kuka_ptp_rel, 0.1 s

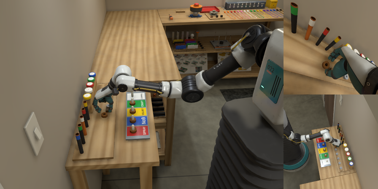R joints 31 21 72 13 -66 9, 591 -423 52, 1 0 -100, 97 -26 1, 36, tips 15 21 125, 23 73 125, 7 72 126, -10 40 66, -22 39 59. Torso joints 409. Base. Camera 544 519 784, -12 -81 -57, -99 17 -3

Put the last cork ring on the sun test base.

PTP_REL {A1 0.08, A2 -0.10, A3 -0.63, A4 -0.05, A5 0.55, A6 -0.13}
